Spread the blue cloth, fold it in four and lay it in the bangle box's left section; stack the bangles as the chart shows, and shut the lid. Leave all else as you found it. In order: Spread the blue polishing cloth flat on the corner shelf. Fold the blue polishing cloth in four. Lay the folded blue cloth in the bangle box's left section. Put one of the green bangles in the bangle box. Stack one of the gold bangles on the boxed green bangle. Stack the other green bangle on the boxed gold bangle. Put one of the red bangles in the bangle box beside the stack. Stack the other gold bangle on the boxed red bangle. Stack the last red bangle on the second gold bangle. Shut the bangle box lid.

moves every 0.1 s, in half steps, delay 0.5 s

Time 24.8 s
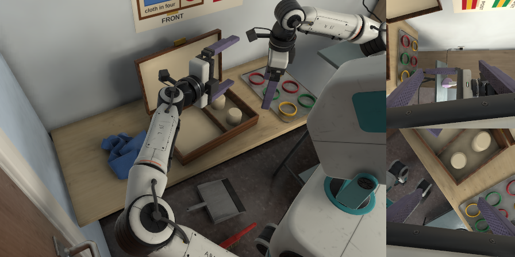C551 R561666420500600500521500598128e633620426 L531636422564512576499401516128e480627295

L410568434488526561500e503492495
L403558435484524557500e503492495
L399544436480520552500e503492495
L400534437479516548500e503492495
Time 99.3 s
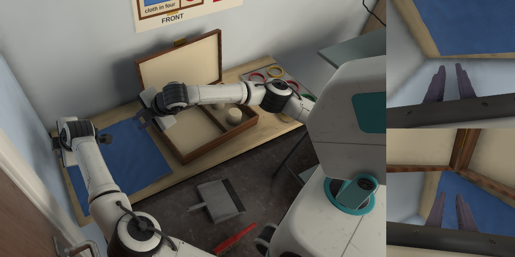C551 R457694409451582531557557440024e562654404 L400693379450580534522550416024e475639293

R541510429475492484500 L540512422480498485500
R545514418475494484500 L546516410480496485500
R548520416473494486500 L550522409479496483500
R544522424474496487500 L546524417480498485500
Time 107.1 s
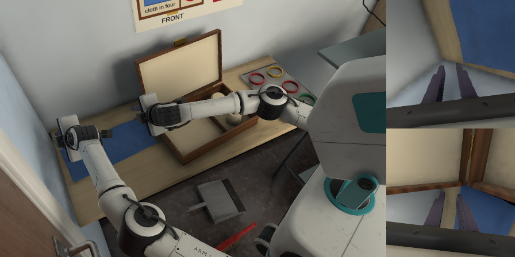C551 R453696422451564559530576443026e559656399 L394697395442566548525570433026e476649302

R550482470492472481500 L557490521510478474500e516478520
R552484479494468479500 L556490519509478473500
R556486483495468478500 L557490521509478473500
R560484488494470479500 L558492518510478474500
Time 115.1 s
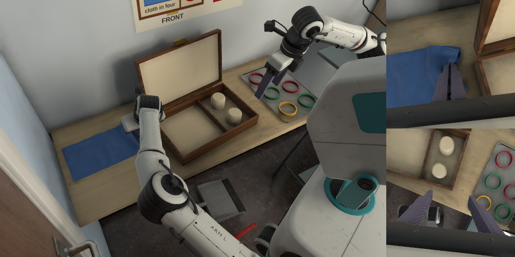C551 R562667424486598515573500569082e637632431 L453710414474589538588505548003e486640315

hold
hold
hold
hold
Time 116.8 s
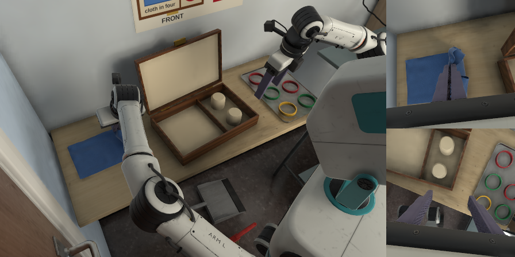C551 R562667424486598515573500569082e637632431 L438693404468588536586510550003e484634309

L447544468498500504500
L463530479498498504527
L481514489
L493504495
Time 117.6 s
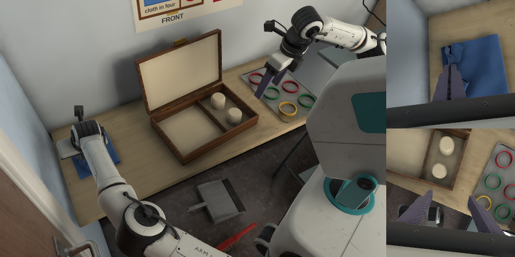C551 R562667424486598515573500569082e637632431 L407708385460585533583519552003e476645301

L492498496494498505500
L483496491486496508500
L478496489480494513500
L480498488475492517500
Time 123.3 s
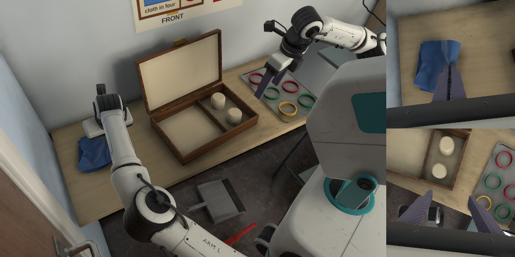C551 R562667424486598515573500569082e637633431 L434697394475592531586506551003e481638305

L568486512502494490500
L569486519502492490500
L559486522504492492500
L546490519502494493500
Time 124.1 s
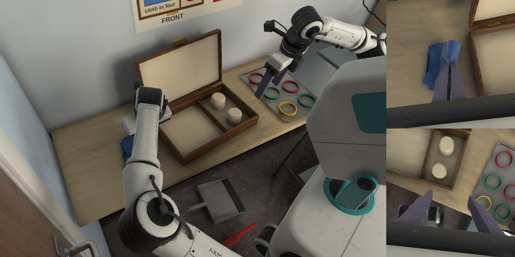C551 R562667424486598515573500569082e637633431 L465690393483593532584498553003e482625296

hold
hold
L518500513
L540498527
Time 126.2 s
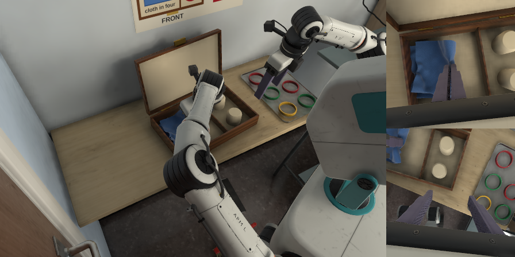C551 R562667424486598515573500569082e637632431 L503699417484593532583495555003e500625322

hold
L500500500
hold
L500502500500500500515
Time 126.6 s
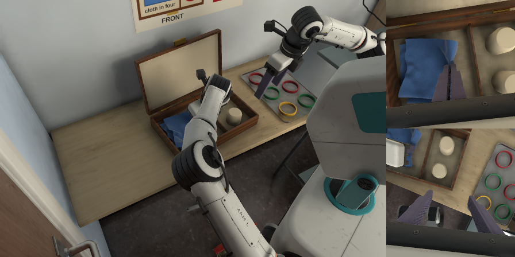C551 R562667424486598515573500569082e637632431 L509706421484593532583495555003e503629327

hold
hold
L500500500
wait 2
L501500502
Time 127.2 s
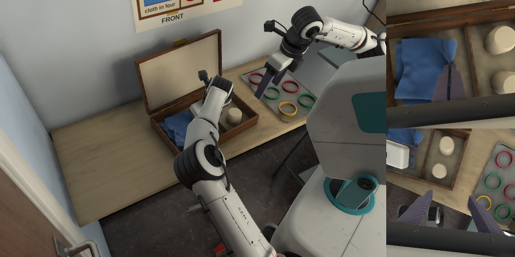C551 R562667424486598515573500569082e637632431 L510707422484593532583495555004e504630328

L511500507
L521498514
L525498516
L520494512
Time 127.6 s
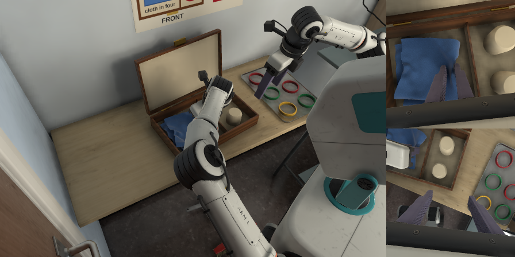C551 R562667424486598515573500569082e637632431 L510707422484593532583495555019e504630328

L509472505
L496444495
L484422477
L475416456
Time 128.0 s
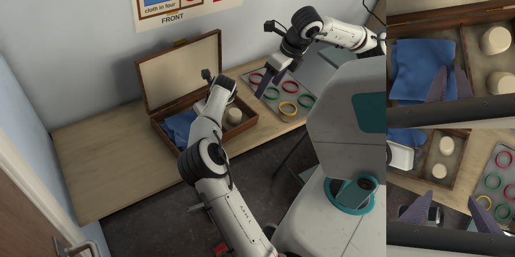C551 R562667424486598515573500569082e637632431 L513707424484593532583495555019e506631330

L461434429496500501500
L451458403493500501500
L445474393491500502500e450460412
L444478388491498502500e456466410
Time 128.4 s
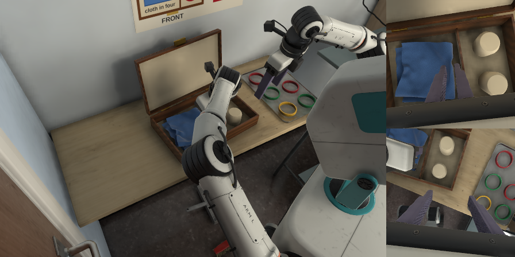C551 R562667424486598515573500569082e637632431 L514698424484593532583495555019e508629330

L445480390490498500500e459476407
L445480390490500500500
L444480389491500502500
L443480390491500502500
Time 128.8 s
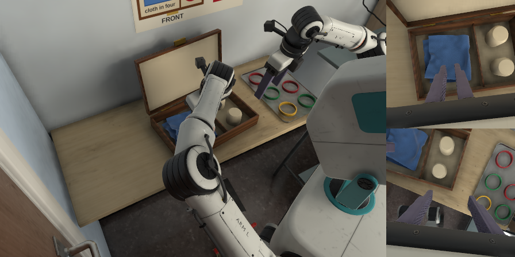C551 R562667424486598515573500569082e637632431 L505685407483594530583497555019e500619316

L443480390491500502500
L445480390491498502500e483504406
L445480390491498502500e489508406
L446482394491498502500e491514412
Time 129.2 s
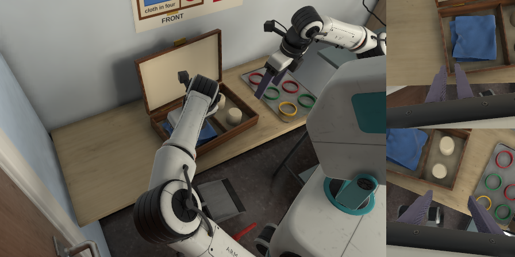C551 R562667424486598515573500569082e637633431 L493680383482595525583501556019e491613295

L453484409493500501500e495516427
L463488428493500501500
L473492447
L483494465
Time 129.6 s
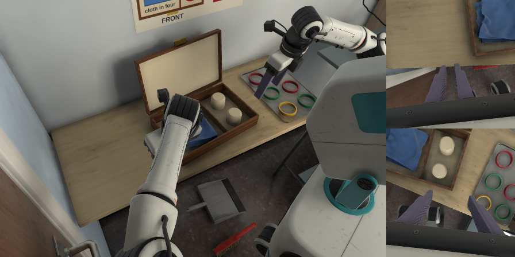C551 R562667424486598515573500569082e637632431 L481676359480596521583505556019e485613273

L491496482
L496498495497500500500
hold
hold
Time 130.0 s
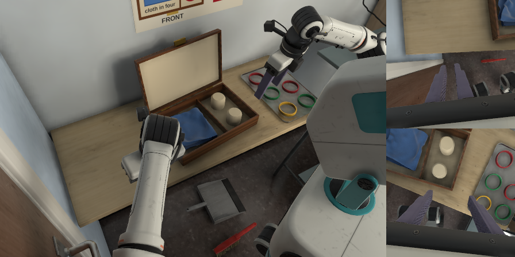C551 R562667424486598515573500569082e637632431 L472673343480596518583507556019e484617256

B500500499
B500500490
B500500475
B500500458
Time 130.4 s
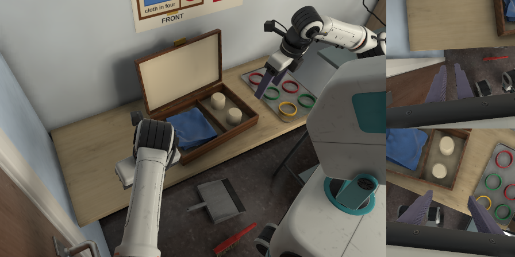C551 R562667424486598515573500569082e637632431 L470672338480597516583508556019e484618253

R503500500 L501500502 B500500445
R503500500 L500500503 B500500437
B500500435
R501500501 L501500501 B500500438
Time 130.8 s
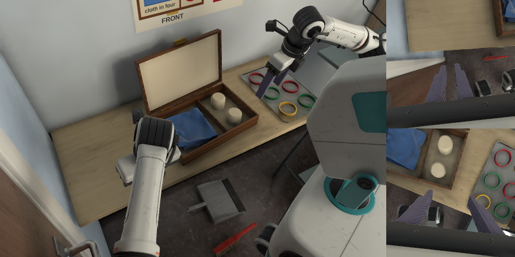C551 R564667424486598515574500567082e639632431 L470672340480597516584508554019e483618254

B500500446
B500500459
R498500499 L498500499 B500500476
R496500500 L497500498
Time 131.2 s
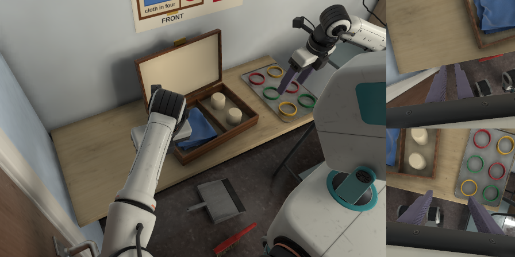C551 R585667428489598517584500554082e658632423 L478672362483597519592508539019e476618273

L498500496
hold
L500500500
hold
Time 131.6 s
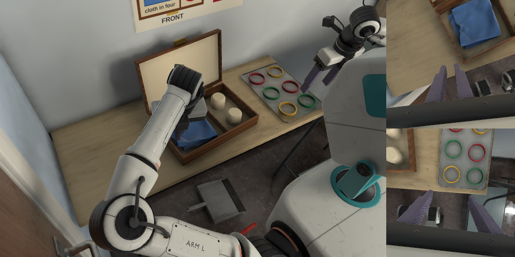C551 R603667428491598519591500541082e676633411 L488672378486597521596509525019e472618293

hold
R491514515502488501500
R479528534503474502500
R468544556502462504500
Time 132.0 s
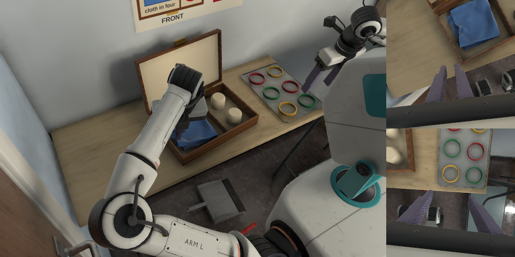C551 R603667428492598519592500540082e677632410 L488672378486597521597508524019e472618294

R460554569504452505500
R457560574506446506500
R454560575507444507500
R456558572506444509500
R460554565506446509500e482526515
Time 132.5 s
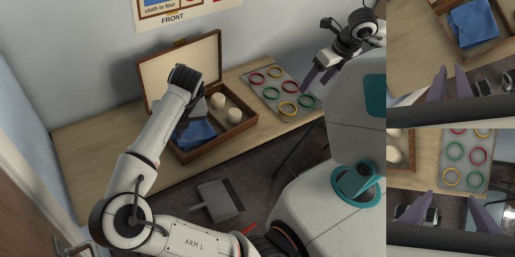C551 R601670431489598519587500549082e677634411 L488672378486597522597508524019e472618294

R464552558506460506500
R470552552505478503500
R473554547503490502500
R478552540
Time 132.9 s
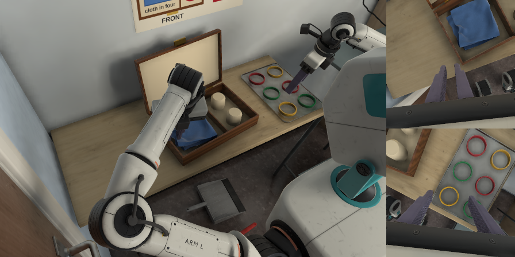C551 R592682447479597515562501578082e674642415 L488672378486597522597508524019e472618294

R487532525
R496510510
hold
hold
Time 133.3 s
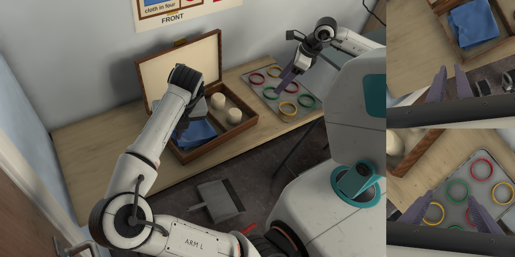C551 R584694460472595511536500593082e668647418 L488672378486597522597508524019e472618294

R502518501
R502536504
R503542502
R502534501500500500482
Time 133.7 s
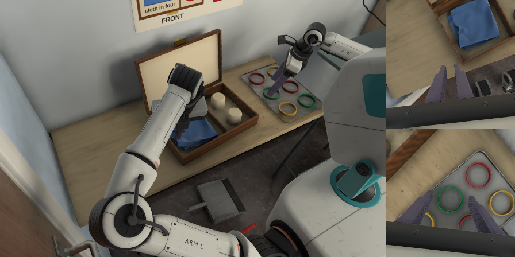C551 R581701466471595511535500594082e664650420 L488672378486597522597508524019e472618294

R502520501
hold
hold
hold
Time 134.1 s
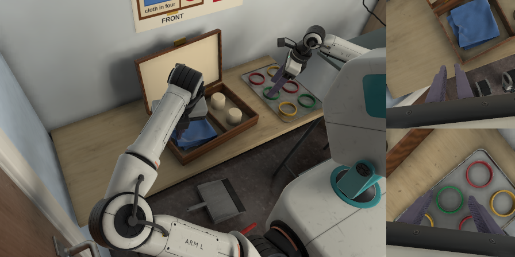C551 R582705466471595511535500594082e665652420 L488672378486597522597508524019e472618294

hold
R500494500500500500493
R500472500
R496444500500500500504
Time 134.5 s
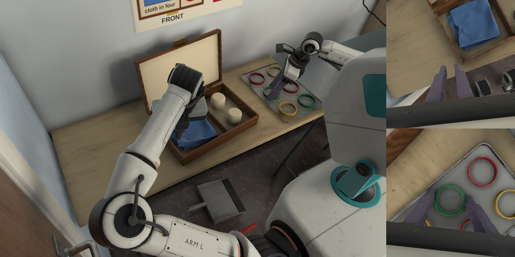C551 R582710466471595511535500594069e666654420 L488672378486597522597508524019e472618294

R483424494
R465420488500504500500
R438442483500520500500e447458505
R413470477500538500500
R393492472500546500500
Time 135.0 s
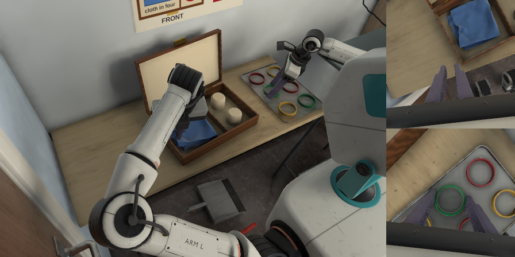C551 R582706466471595511535500594069e666653420 L488672378486597522597508524019e472618294

R382500467500544500500
R380502466500544500500
R383504468502542501500
R397506472502536501500
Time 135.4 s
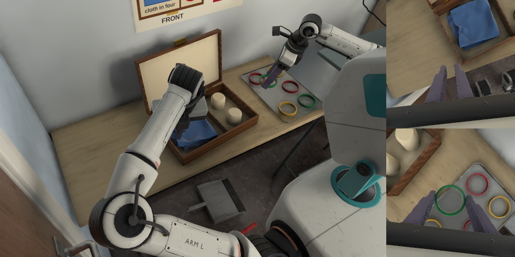C551 R572692463472595514544500590069e658645421 L488672378486597522597509524019e472618294

R414508475502526501500
R430514480502514501500
R444516484
R469512493
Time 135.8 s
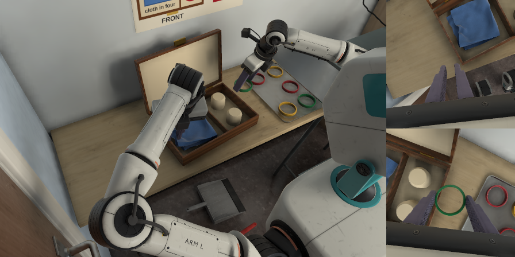C551 R546692456479595521572500569069e635640421 L488672378486597521597509524019e472618294

R490504496
R500500500499500502500
hold
hold
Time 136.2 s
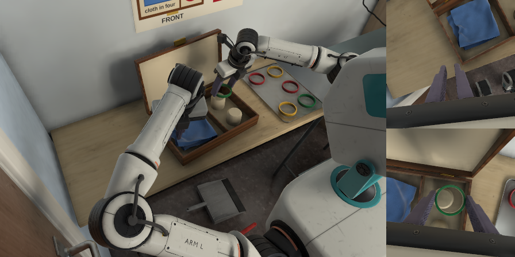C551 R528694451483595525582499557069e613640416 L488672378486597521597509524019e472618294

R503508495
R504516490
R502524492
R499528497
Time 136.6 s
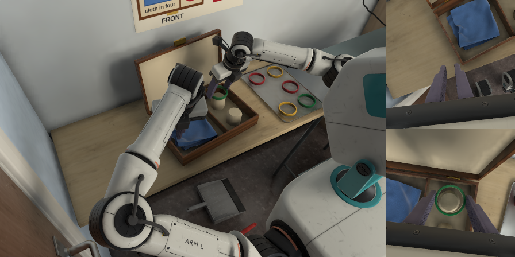C551 R526695450483595525582500557069e610640414 L488672378486597522597508524019e472618294

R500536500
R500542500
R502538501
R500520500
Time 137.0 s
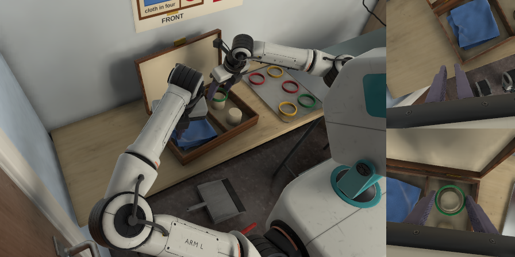C551 R526697449482595526582500557069e611641415 L488672378486597522597508524019e472618294

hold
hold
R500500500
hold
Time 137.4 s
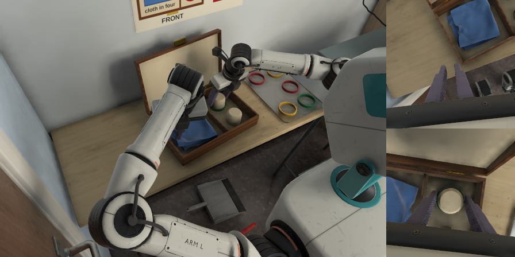C551 R526705449483595525582500557063e611644416 L488672378486597522597508524019e472618294

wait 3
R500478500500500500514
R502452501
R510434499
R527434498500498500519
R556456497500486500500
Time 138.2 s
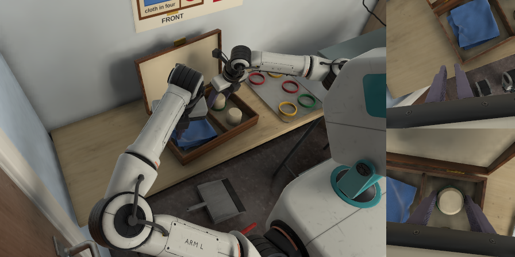C551 R526706449483595525582500557063e612645416 L488672378486597522597508524019e472618294

R581484494500472500500
R603498493500464500500
R616500491500464500500
R621502490498464499500
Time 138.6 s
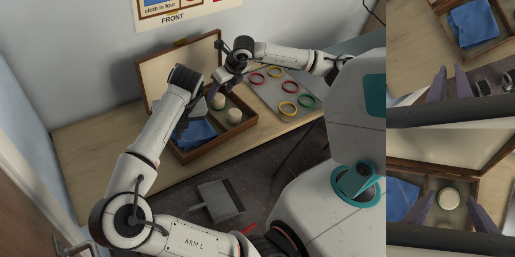C551 R528696449482595525582500557082e612641416 L488672378486597522597508524019e472618294

R622504488498464499500
R619504489498464499500
R617506489498464499500
R606518492499470497500
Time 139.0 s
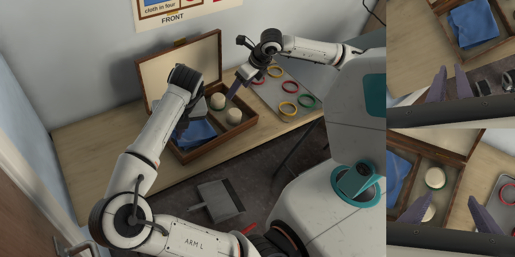C551 R547692448477595522569500573082e632639420 L488672378486597522597508524019e472618294

R591532493498480496500
R570544493497490498500e563522473
R551544496
R527528498
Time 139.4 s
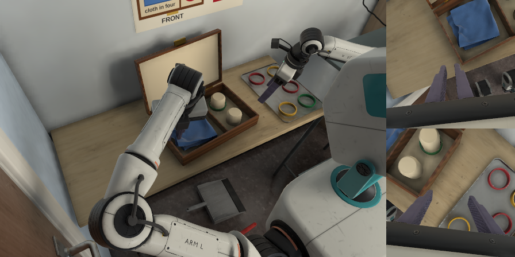C551 R573692445471595515547500588082e661644420 L488672378486597522597508524019e472618294

R510510499
hold
R500500500
R500504500
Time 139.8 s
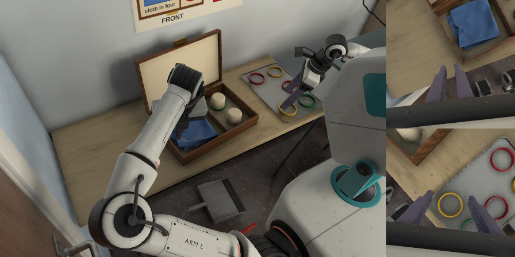C551 R589698444470595511535500594082e679650414 L488672378486597522597508524019e472618294

R502520501
R503534502
R503540502
R503536502500500500482
R502520501
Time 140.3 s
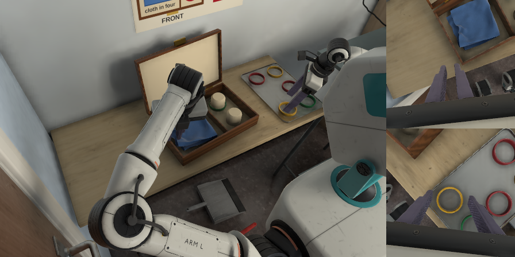C551 R593701444471595511535500594082e683652412 L488672378486597522597508524019e472618294

R500506500
hold
hold
hold
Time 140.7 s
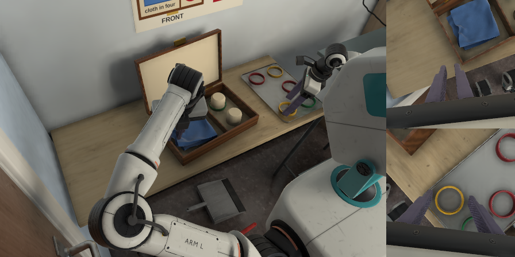C551 R593706444471595511535500594082e683654412 L488672378486597522597508524019e472618294

R500496500500500500493
R500474500
R497450501500500500504
R485428502
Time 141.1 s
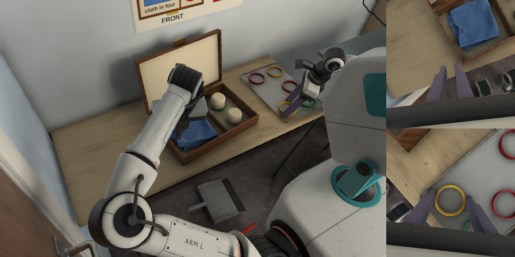C551 R594710444471595511535500594069e684655412 L488672378486597522597508524019e472618294

R467418503500502500500
R441438504501516498500e440460524
R416466507501530498500e421462529
R396488509500536500500e402464529
R384500509502536501500e388470525
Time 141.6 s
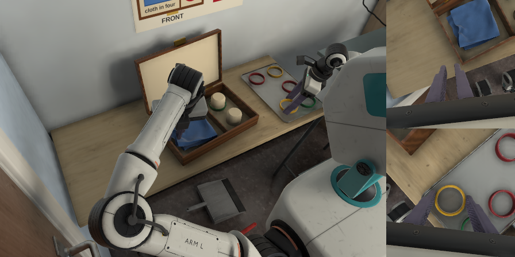C551 R594705444471595511535500594069e683653412 L488672378486597522597508524019e472618294

R379502510502536501500
R379502510502534501500
R383502511502534501500
R389504509502534504500
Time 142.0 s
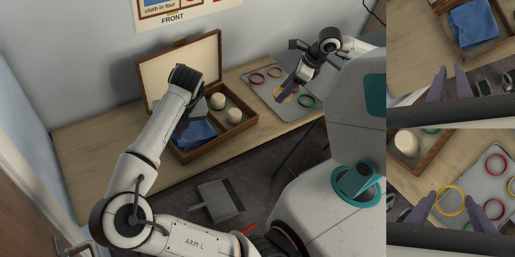C551 R581691445473595514546500589069e670646417 L488672378486597521597508524019e472618294

R400508509502528504500
R416512507502518501500
R430514507502510501500
R447516505
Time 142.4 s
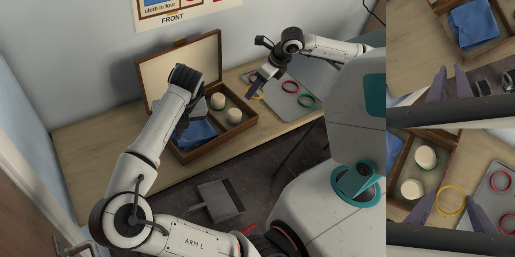C551 R556691447478595520568500573069e643640421 L488672378486597521597509524019e472618294

R472512504
hold
hold
hold
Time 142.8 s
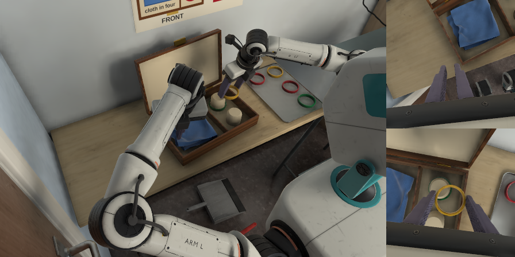C551 R534693449483595525582500558069e618639417 L488672378486597521597509524019e472618294

R498512499
R497524498
R498532499
R500534500
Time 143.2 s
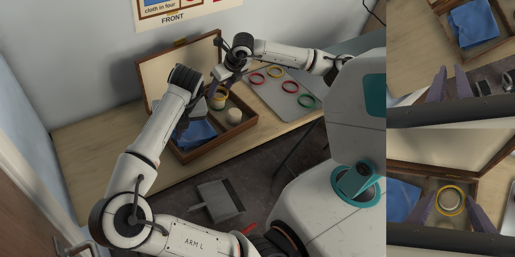C551 R527695449483595526583500556069e611641415 L488672378486597521597508524019e472618294

R500536500
R500534500500500500510
R500522500500500500508
hold
